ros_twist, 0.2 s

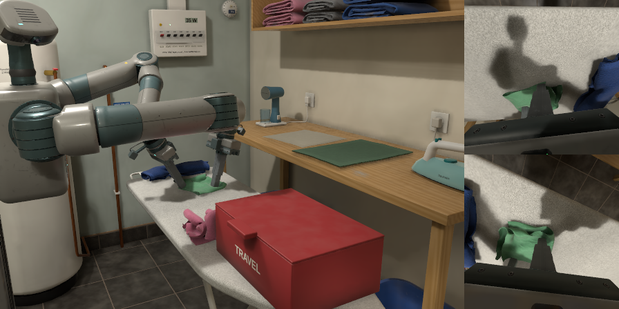R 615 7 898, -25 1 -97, 24 -97 -7, 0. L 509 60 897, 47 6 -88, -13 99 0, 0. Base. Camera 38 -1261 1369, 44 86 -25, 89 -46 -2

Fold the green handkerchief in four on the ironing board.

right_twist: {linear: {x: 0.000, y: 0.000, z: 0.000}, angular: {x: 0.00, y: 0.00, z: 0.00}}
right_gripper: {position: 0.000}
left_twist: {linear: {x: 0.000, y: 0.020, z: 0.000}, angular: {x: 0.00, y: 0.00, z: 0.00}}
left_gripper: {position: 0.000}
cmd_vel: {linear: {x: 0.000, y: 0.000}, angular: {z: 0.00}}
